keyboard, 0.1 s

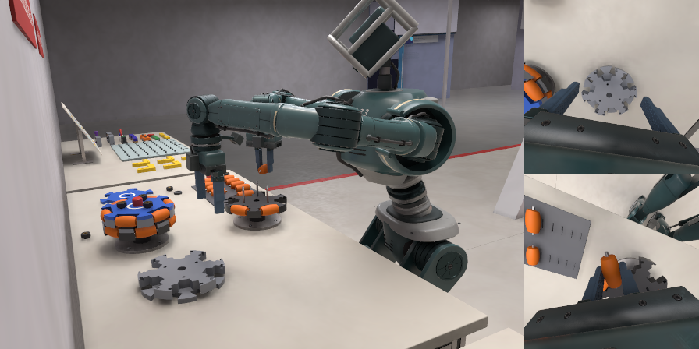R -4 343 1380, 1 100 0, 86 -1 -52, 28. L -132 305 942, -1 100 0, 45 1 -90, 110. Base. Camera 480, -1 26 97, 100 4 0

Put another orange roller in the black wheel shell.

R> d9 r5 s20 q4 x27
